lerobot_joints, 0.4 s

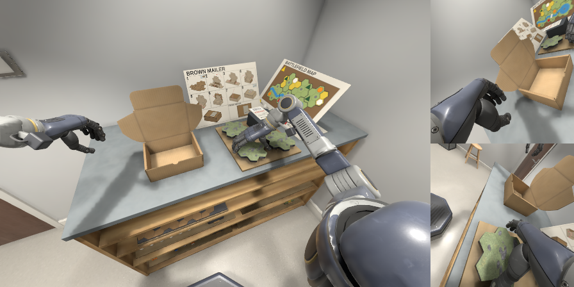R joints 59 67 -60 68 91 -95 -69, 509 -338 890, -1 -2 -100, 28 96 -2, 96, tips 15 -29 113, 21 122 114, 4 123 115, -13 123 111, -29 119 90. L joints 51 73 -51 96 73 -77 -1, 563 201 1054, 22 -14 -97, -81 53 -26, 28, tips 15 -25 124, 21 -69 125, 4 -68 125, -12 -69 121, -27 -71 109. Torso joints 511. Base. Head -19 43. Camera 112 -28 1378, 69 -25 -68, -33 -94 0
{"right_j1.pos": 59.0, "right_j2.pos": 66.9, "right_j3.pos": -59.9, "right_j4.pos": 68.0, "right_j5.pos": 91.0, "right_j6.pos": -95.2, "right_j7.pos": -69.3, "right_grip.pos": 100, "right_thumb_x.pos": 14.8, "right_thumb_y.pos": -29.3, "right_thumb_z.pos": 112.8, "right_index_x.pos": 20.8, "right_index_y.pos": 122.4, "right_index_z.pos": 113.9, "right_middle_x.pos": 3.7, "right_middle_y.pos": 122.5, "right_middle_z.pos": 115.3, "right_ring_x.pos": -12.6, "right_ring_y.pos": 123.0, "right_ring_z.pos": 111.0, "right_little_x.pos": -28.8, "right_little_y.pos": 119.3, "right_little_z.pos": 90.1, "left_j1.pos": 51.1, "left_j2.pos": 73.1, "left_j3.pos": -50.8, "left_j4.pos": 95.5, "left_j5.pos": 73.1, "left_j6.pos": -76.7, "left_j7.pos": -0.9, "left_grip.pos": 29, "left_thumb_x.pos": 14.9, "left_thumb_y.pos": -25.4, "left_thumb_z.pos": 124.2, "left_index_x.pos": 21.1, "left_index_y.pos": -68.7, "left_index_z.pos": 125.4, "left_middle_x.pos": 4.4, "left_middle_y.pos": -67.8, "left_middle_z.pos": 124.8, "left_ring_x.pos": -12.5, "left_ring_y.pos": -68.6, "left_ring_z.pos": 121.5, "left_little_x.pos": -27.4, "left_little_y.pos": -70.9, "left_little_z.pos": 109.2, "t1.pos": 511.3, "forward.pos": 0.0, "left.pos": 0.0, "turn_left.pos": 0.0, "pan.pos": -19.5, "tilt.pos": 42.7}

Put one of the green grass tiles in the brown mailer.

{"right_j1.pos": 59.2, "right_j2.pos": 66.8, "right_j3.pos": -59.9, "right_j4.pos": 67.6, "right_j5.pos": 91.1, "right_j6.pos": -95.6, "right_j7.pos": -70.3, "right_grip.pos": 100, "right_thumb_x.pos": 15.6, "right_thumb_y.pos": -22.2, "right_thumb_z.pos": 118.5, "right_index_x.pos": 20.8, "right_index_y.pos": 109.8, "right_index_z.pos": 121.9, "right_middle_x.pos": 3.7, "right_middle_y.pos": 113.2, "right_middle_z.pos": 121.1, "right_ring_x.pos": -12.6, "right_ring_y.pos": 107.2, "right_ring_z.pos": 121.0, "right_little_x.pos": -28.3, "right_little_y.pos": 104.6, "right_little_z.pos": 101.7, "left_j1.pos": 51.1, "left_j2.pos": 73.1, "left_j3.pos": -50.8, "left_j4.pos": 95.5, "left_j5.pos": 73.1, "left_j6.pos": -76.7, "left_j7.pos": -0.9, "left_grip.pos": 29, "left_thumb_x.pos": 15.1, "left_thumb_y.pos": -25.6, "left_thumb_z.pos": 124.2, "left_index_x.pos": 21.1, "left_index_y.pos": -67.8, "left_index_z.pos": 125.1, "left_middle_x.pos": 4.4, "left_middle_y.pos": -68.0, "left_middle_z.pos": 124.9, "left_ring_x.pos": -12.5, "left_ring_y.pos": -68.6, "left_ring_z.pos": 121.5, "left_little_x.pos": -27.3, "left_little_y.pos": -70.7, "left_little_z.pos": 109.1, "t1.pos": 511.3, "forward.pos": 0.0, "left.pos": 0.0, "turn_left.pos": 0.0, "pan.pos": -19.4, "tilt.pos": 42.7}
